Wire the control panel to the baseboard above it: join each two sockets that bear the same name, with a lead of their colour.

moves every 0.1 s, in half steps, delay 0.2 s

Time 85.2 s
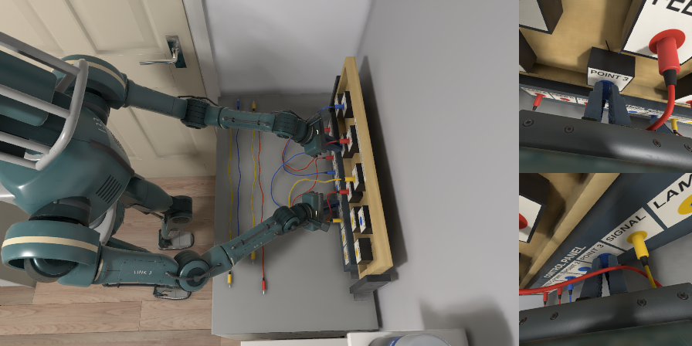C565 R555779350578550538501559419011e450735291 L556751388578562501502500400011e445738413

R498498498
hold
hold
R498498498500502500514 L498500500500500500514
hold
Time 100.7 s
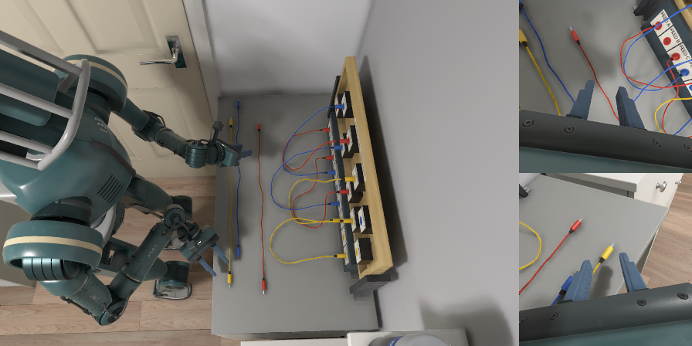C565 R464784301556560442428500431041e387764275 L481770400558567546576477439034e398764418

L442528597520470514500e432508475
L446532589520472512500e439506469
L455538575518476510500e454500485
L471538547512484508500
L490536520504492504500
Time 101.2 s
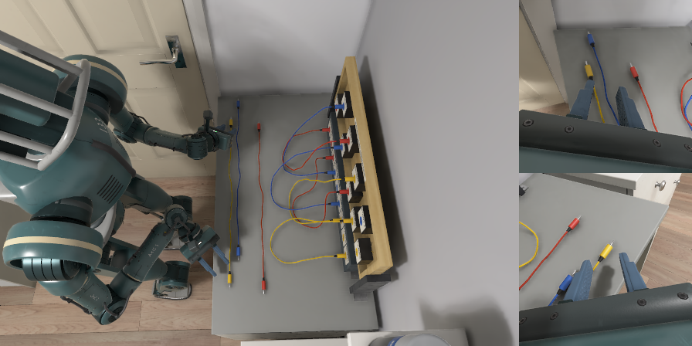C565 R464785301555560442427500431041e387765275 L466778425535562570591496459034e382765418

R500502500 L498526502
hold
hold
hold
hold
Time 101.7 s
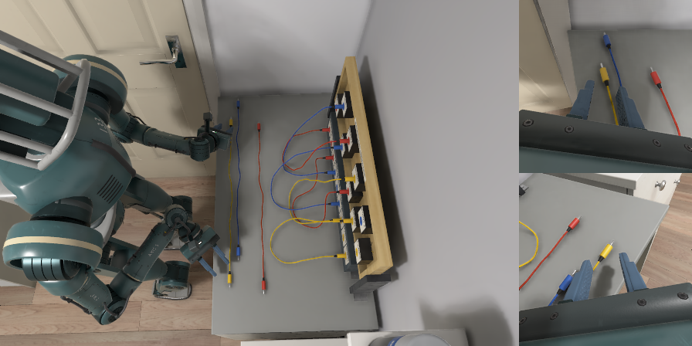C565 R464785301555560442427500431041e387764275 L463785430529560574593499464034e379765418

hold
L502500498
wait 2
R508502492 L502502508
R516506484e494500502 L506504516
R526514476e488502504 L509510530502500500500
R531520473e496500498 L513514540
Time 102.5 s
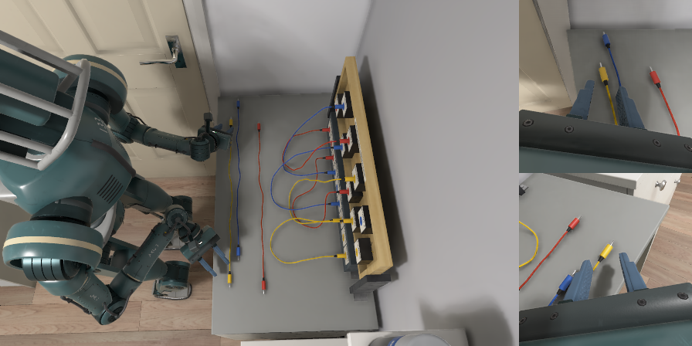C565 R464785301555560442427500431041e388764275 L464785430529561574593499464034e379765418

R524522476 L513518536
R512522486 L512518526
R504518494 L506514514
R502512498 L500510508
L492506502
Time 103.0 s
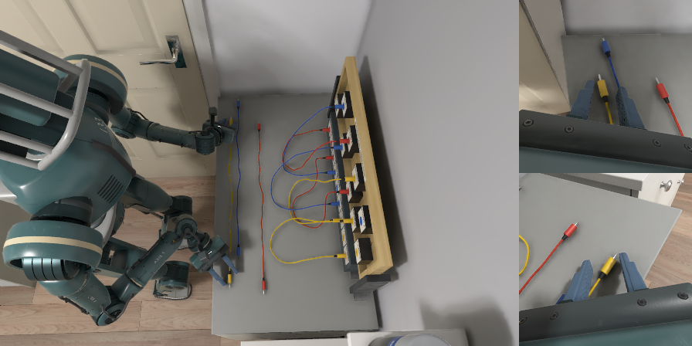C565 R470790295555560442427500431041e387764274 L467789438529560575593500464034e380764422

L488504500
L490506500
R500502502502500500460 L494510500500500500466
R500502504
R502502510 L500502498
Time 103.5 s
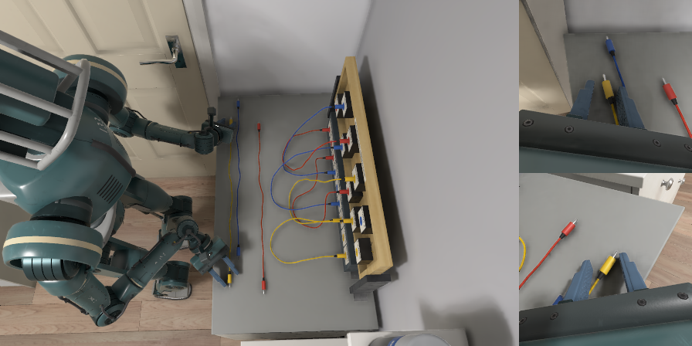C565 R471791294555560442427500431041e387764274 L465791439529560575593499464034e378763423

R502502510 L502502496
R500502506 L502502496
hold
hold
R500502502
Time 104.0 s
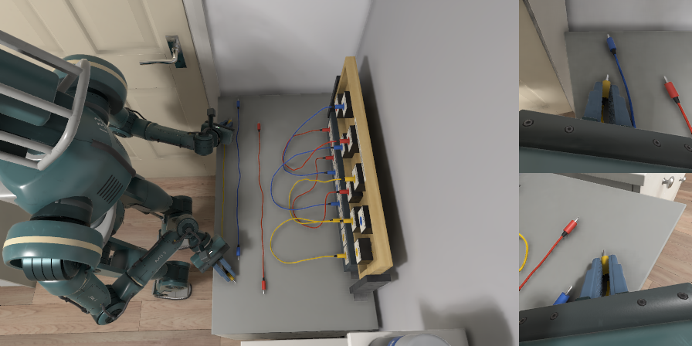C565 R471791296555560442427500431011e387764275 L465791439529560575593500464011e378763422

hold
L500500498
R500498502500498500500 L502494486498504500500
R502494504 L505482472496508500500
R504486508500496500500 L511462450494512498500
R504476512500492500500 L515448428490518494500
R506468514500490500500 L518442416490522494500
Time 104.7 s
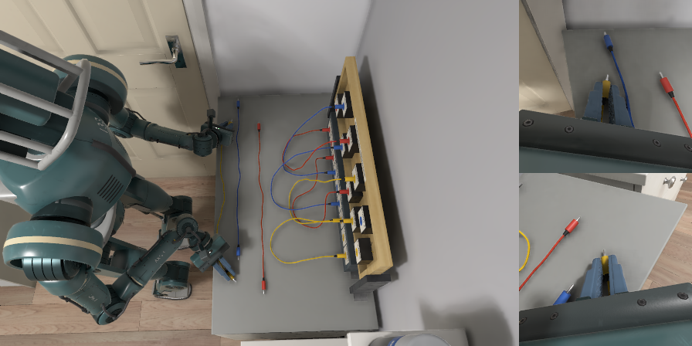C565 R471791296556560443428500431011e387765275 L465790436531561573592499461011e378764422

R508460518500488500500 L518444410490524494500
R510454522500484500500 L522452404488526492500
R512452520500484500500 L526464400486528492500
R514454514500484500500 L528480397486528494500
R516456508500482498500 L530492393486530492500
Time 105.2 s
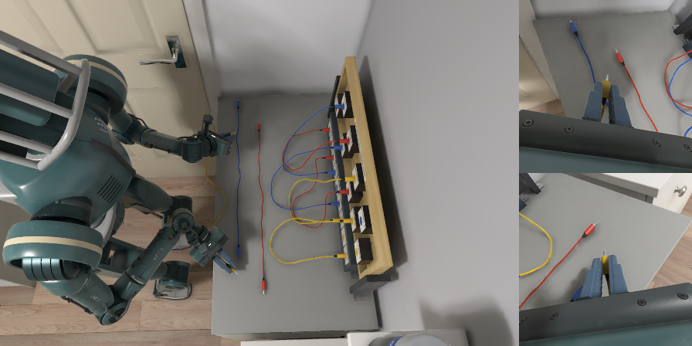C565 R472781301561560449436500423011e390764275 L470775413549565558582489444011e382765416

R520460500500482498500 L532500389486530492500e532502491
R522462492500482500500 L532502389486530492500e544500503
R526466484500482500500 L532504389486532492500e540498495
R528470477500482500500 L532506387484532492500e536498491
R531470471500482500500 L530504385484532492500e536498485
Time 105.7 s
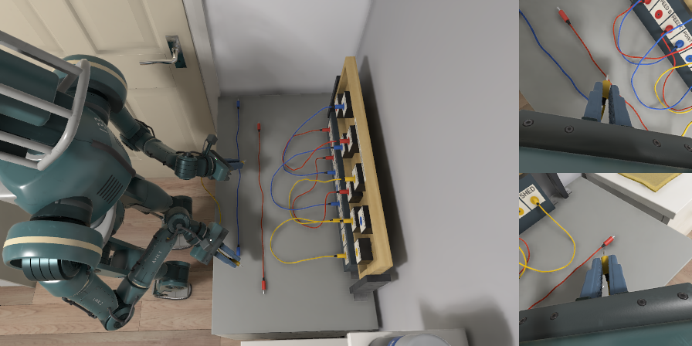C565 R477770302569560460449500414011e394763271 L478773383567566534562476426011e390766411

R531470469500480500500 L530504387484532492500
R533470469500480498500 L530504387484532492500
R533472469500482498500 L530502387486532492500e540492481
R531472469500482500500 L530502387486532492500
R531472469500480500500 L528504387484532492500
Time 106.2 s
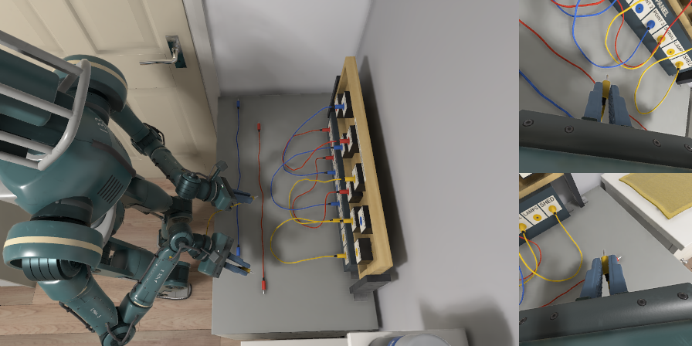C565 R485762295575560472465500406011e398759259 L487774352577563504536461415011e399765405

R529474471500482500500 L526504386484532492500
R526476475500484500500 L528502387484532492500
R520480478500486500500 L526500390486530494500
R516484482500490500500 L524500400486528494500e547478473
R510490488500494498500 L517500426490522494500
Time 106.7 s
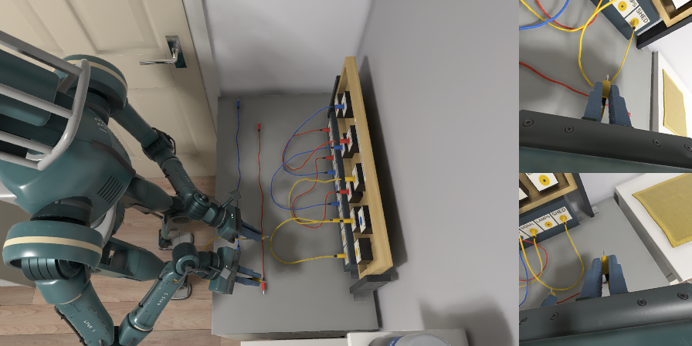C565 R494754287578560485482500402011e401751247 L495774321579555472507448415011e411762397

R506494494500496498500 L511502456494514496500
R502498498 L506502480496506500500
L502500494
L502498500500500500500
R500500500
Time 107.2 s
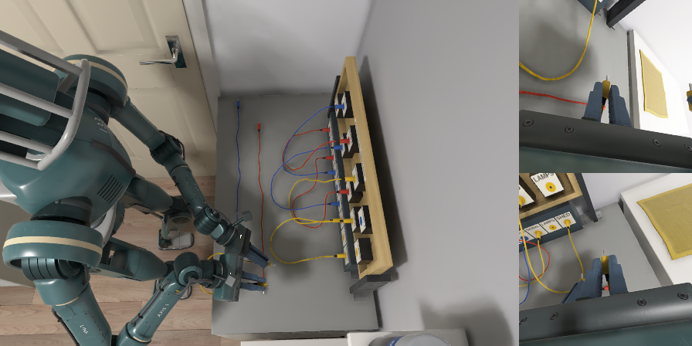C565 R496752284580560490488500401011e402748242 L499774304575549455491441420011e419758392

hold
hold
L500502502
hold
hold
hold
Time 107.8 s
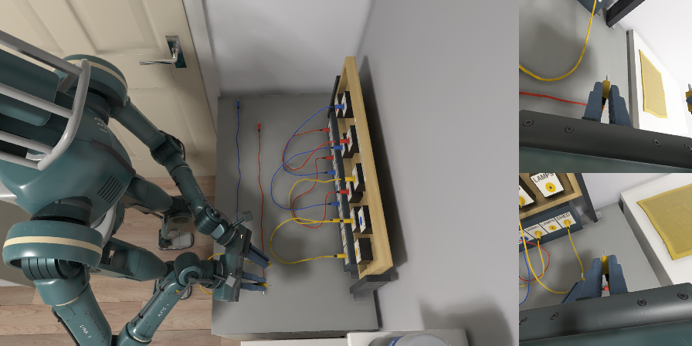C565 R496752284580560490487500401011e402748242 L499774304575549455491441420011e419757392

hold
hold
Le516494510
hold
hold
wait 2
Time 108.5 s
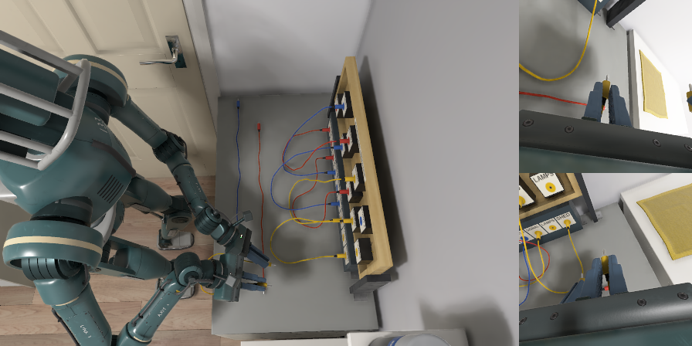C565 R496752284580560490487500401011e402748242 L499774304575549455491441420011e421757393

B505500504
B517499514
B532498526
B544498535
R504502500500500502500 B549498539
B544498535
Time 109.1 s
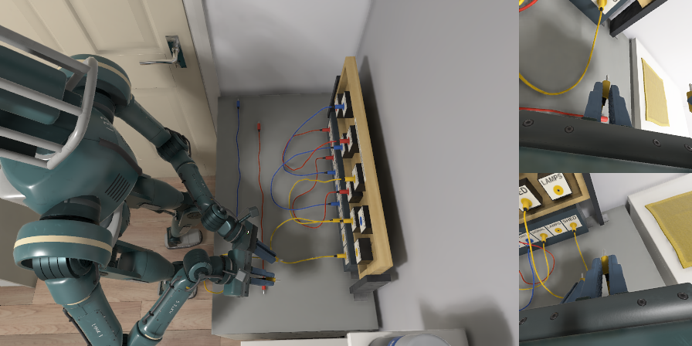C565 R505751289580559493491500400011e413748243 L507774309577549459494441419011e426757395

B531498525
R496498499 B513499511
hold
hold
hold
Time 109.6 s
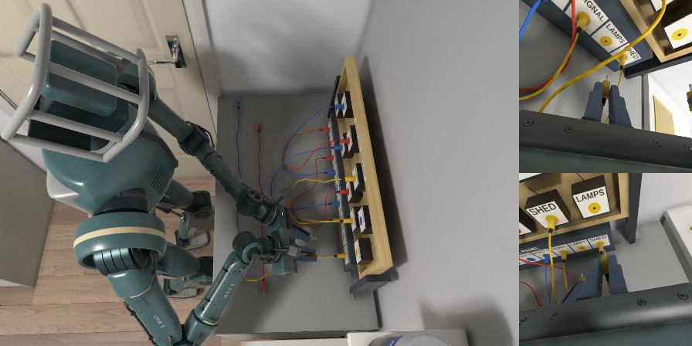C565 R531752303580561502502500400011e444748248 L531775323580550467503441419011e440757400

hold
L500500500
hold
hold
R520500503 L518510503
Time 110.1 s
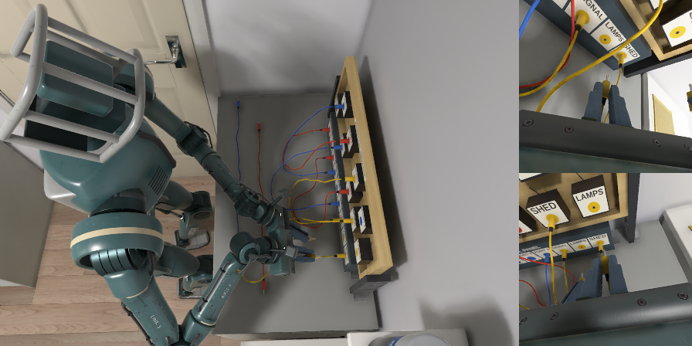C565 R530752302580560502502500400011e442748248 L529774322580549467502441419011e439757400

R541500507 L537518506
R563500510 L556522507
R575500510 L564520507
R570500506e542500529 L558512504
R556500503 L546504502
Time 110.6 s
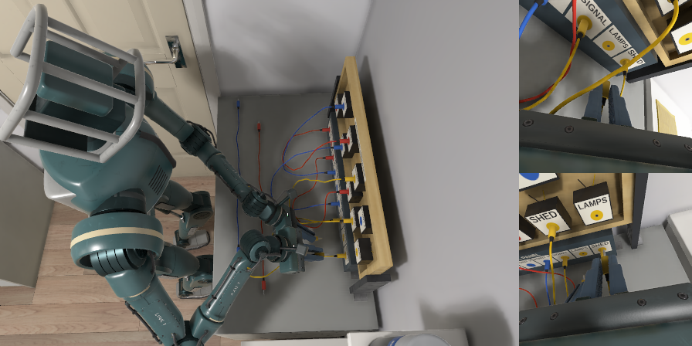C565 R538752304580560502502500400011e448748251 L537778324580549467502441419011e443754399

R538498500500500498500 L532498501
R522498502 L520498501
R510500502 L510500502
hold
hold
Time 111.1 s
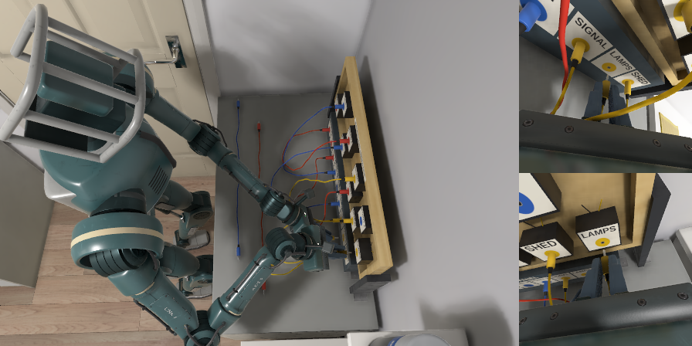C565 R552751305580560502502500400011e457747256 L548779324580549467502441419011e451749396

hold
hold
hold
R498500498 L498500498
hold
hold
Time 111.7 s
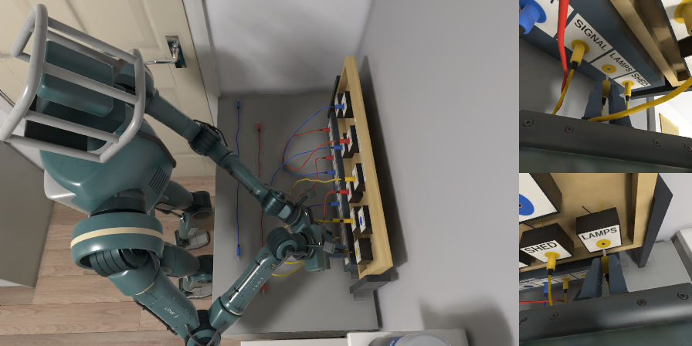C565 R552752305580560502502500400011e457747256 L549779324580549467502441419011e451749395

hold
R504498501500498500500 L504500501
R508498501 L508500501
R510498500 L510500502500500502500
R510500500 L510500502
R510500500 L512498500
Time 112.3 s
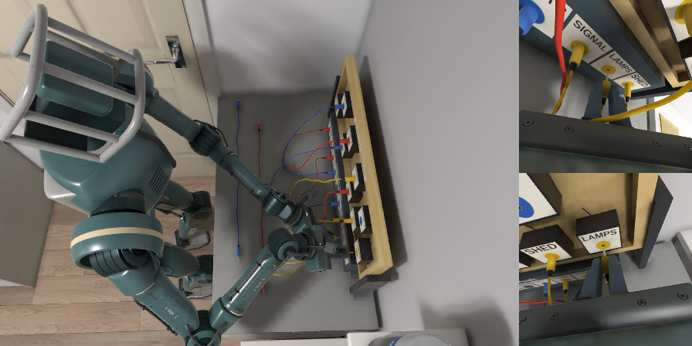C565 R553751305580560502503500400011e457747256 L549779324580549467503441419011e451748395

R510500500 L512500500
R510500500 L510500502
R510500502 L510500502
R508498499 L508500501
hold
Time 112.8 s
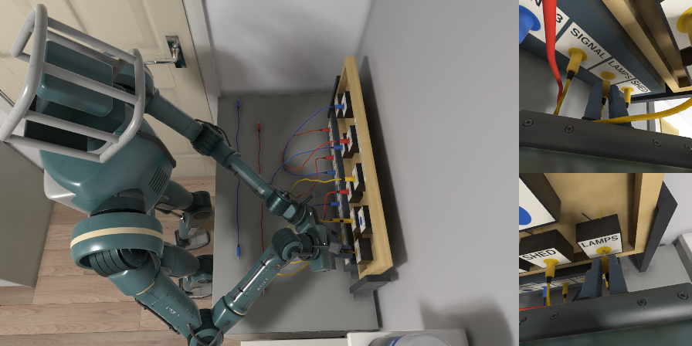C565 R555752305580560503503500400011e459746257 L552779324580550467503441419011e453746394

hold
R510496500 L510500502
R516496501 L516498503
R520494499 L520498503
R520494499 L519498505
R522494500 L523496506
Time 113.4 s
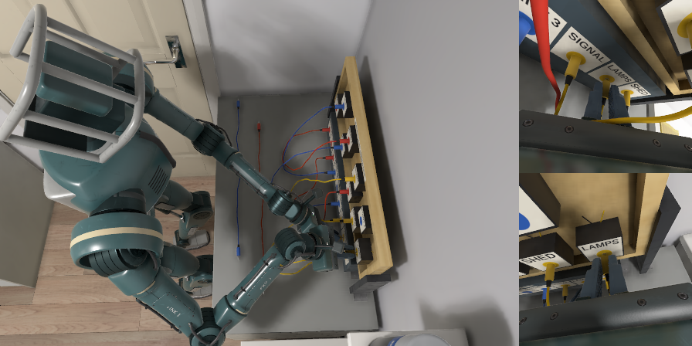C565 R557751305579561502503500400011e461745258 L554779324579550466503441419011e455745393

R522492500 L523496506
R522492500 L521496506
L523496506
hold
L521496506
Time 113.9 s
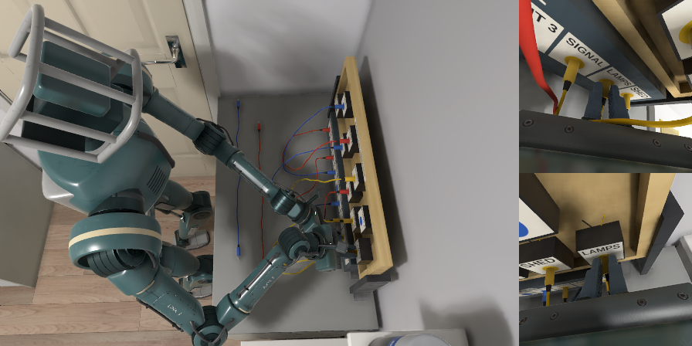C565 R558751305578562502502500400011e462745259 L555779324579551466503441419011e456743393

R514494498 L513498504
R506494499 L506498503
R500496500 L502500502
R498498500 L498500502
hold
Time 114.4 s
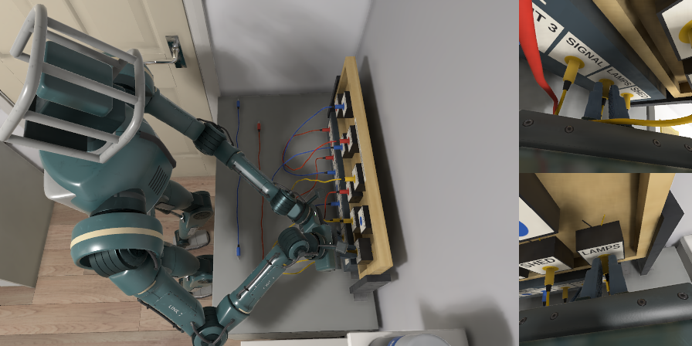C565 R558751305579561502503500400011e462745258 L555779324579551466503441419011e456744393

hold
R498498500500500500514 L498500502500498500514
hold
hold
hold
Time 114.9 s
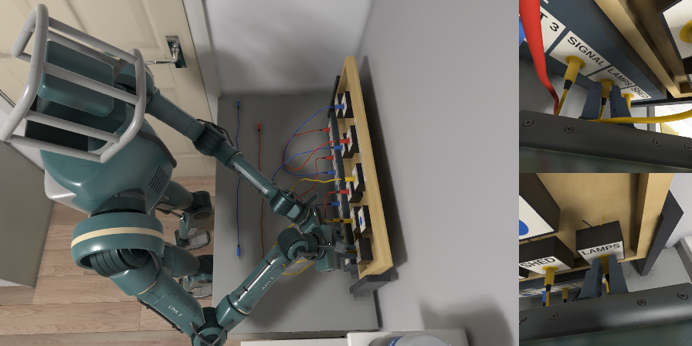C565 R558751305580560502503500400016e461745258 L555779324580550467503441419020e455745393

L498500502
L483496503
L463490506
L436488506
R496498501e497504504 L416488506502500500513e444546531
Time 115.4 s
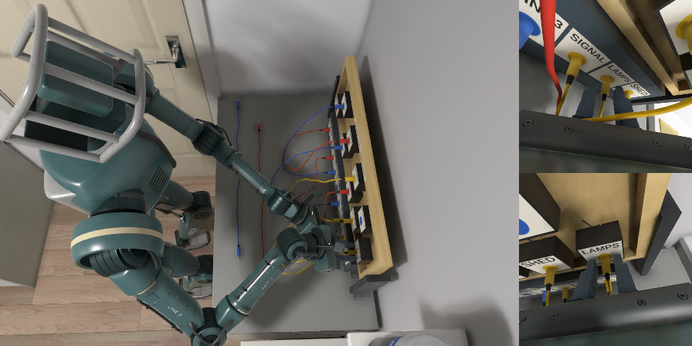C565 R558751304580560502503500400025e461745257 L552778325580550467503441419025e454746394

R482492501e490506498 L404488506502496500500
R464488500e482504489 L399484508504492501500
R438486496e467504476 L401476512508486503500
R415488496500502500513e456508472 L404468519511482506500
R405496496498506500500e449512475 L414468532515478509500
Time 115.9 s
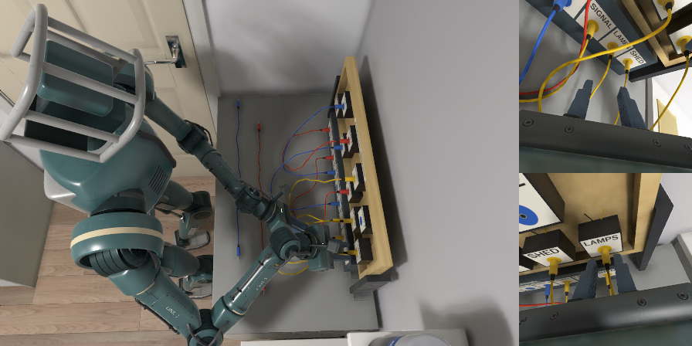C565 R552749305580560502503500400025e459746257 L528774327581551471507443418038e439757401

R407504497498512500500e449516488 L425476548515474509500e473512502
R419514497500522500500e456524507 L444490568515474509500
R428522496500530502500e463530526 L461500589515474509500
R432526497500536502500 L471508603517474509500
R432528497500538500500 L475514611517474509500
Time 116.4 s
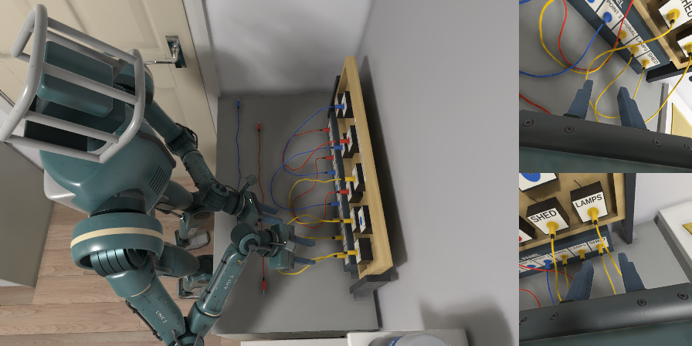C565 R528750304580560493491500400038e446750253 L507768340580559495528455415038e428762403

R436532495500538500500 L479516614517472509500
R438534494500538502500 L479514612517472509500
R443538491500538502500e460528546 L479514612517474509500
R447542489500538500500e440532557 L477514614515474509500
R449548490500538500500e426530565 L477514614515474507500
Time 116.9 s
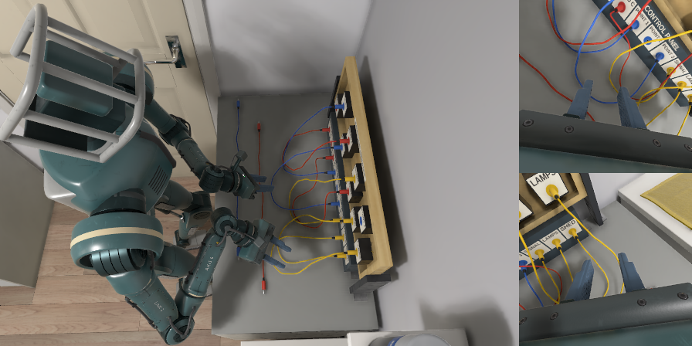C565 R511758302572560466457500410038e437758262 L501772370573564524552471420038e421763414

R451552488500538500500e422522568 L477514612517474507500
R454554486500538500500e421514570 L477512612517474509500
R454554486500536502500e448506546 L475512611515474509500
R459556489500532502500e486502510 L473512611517474509500
R467556490498528500500e500500498 L476512608517474509500
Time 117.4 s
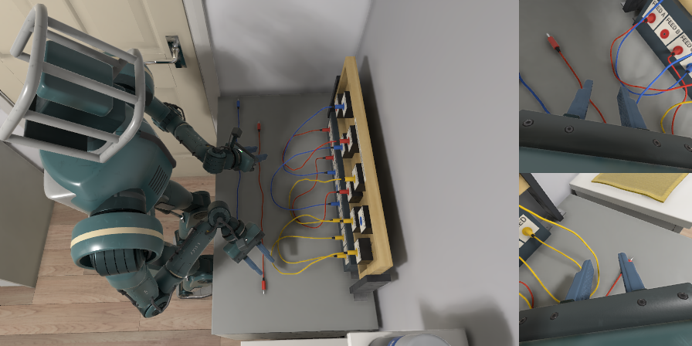C565 R497772299556560443428501430038e418765279 L494775401559564549571486431038e415762427

R483548493500520500500 L478518594513478508500
R492536499e505500497 L482526574511482506500
R498520502500502500500e510500491 L489532543508488503500
L498530514
L500518500502498500500
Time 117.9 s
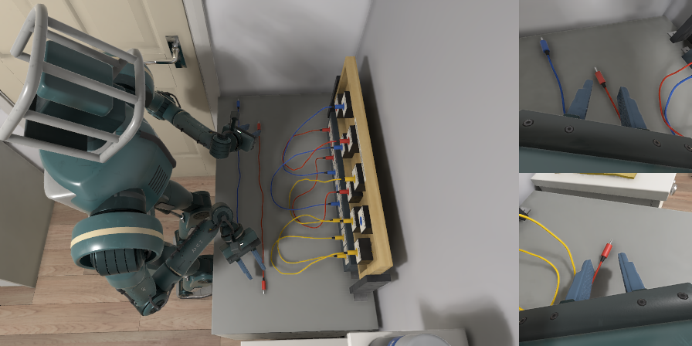C565 R491784298545560434417501444038e415765281 L488781425543560567584499446038e409759437

hold
hold
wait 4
L502500500
hold
hold
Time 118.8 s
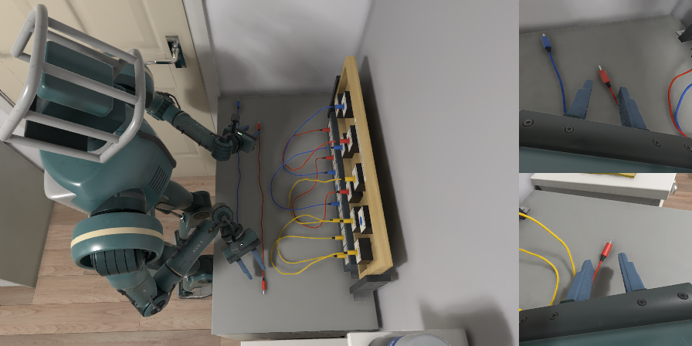C565 R491785298545560434417501444038e416765280 L488784426542560568585500448038e408760437

hold
R508504491 L505502509
R513508482e493498503 L511508518
R521512469e485498506 L519516532
R524518463e485500506 L524522538
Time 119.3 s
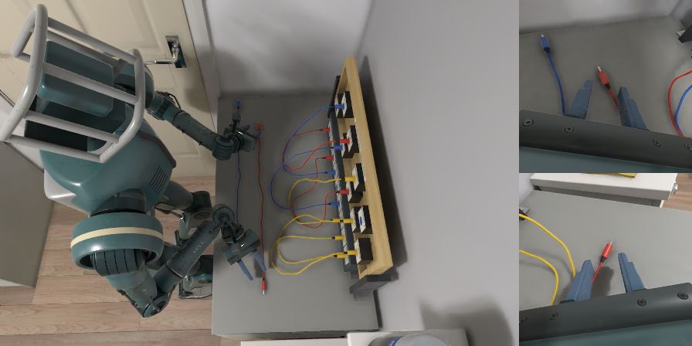C565 R492785296545560433417501444038e416765280 L489784427542560568585500448038e408759437

R521522473e489500508 L519524532
R511522486e490500509 L512524516
R503516492500500500500e493500505 L505520507498500500500
R500512498500500500462e498500502 L502514502498500500462
R502508502 L500506498
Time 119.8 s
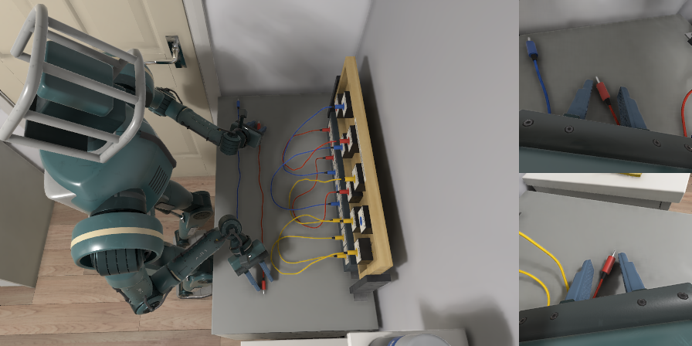C565 R497790290545560433417500444038e412765281 L494790434542560568585500448038e409758440

R501504506 L501504494
R503502509502500500500 L503504492
R503502507 L501504494
hold
hold
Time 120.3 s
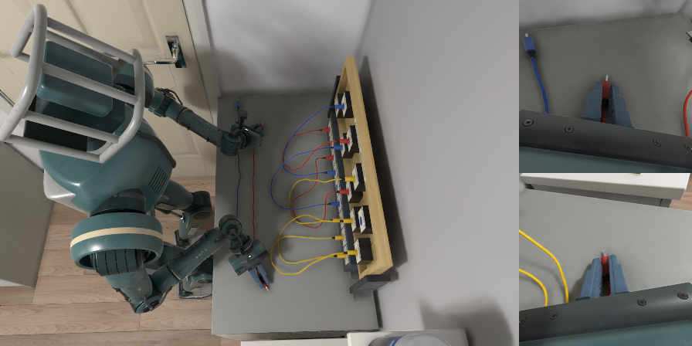C565 R497791290544560433417500445012e412765282 L494791434542560568585500448011e409758439

L501504496
Le484512473
Le468522448
Le464524437
L500502498e466522434
Le469518430
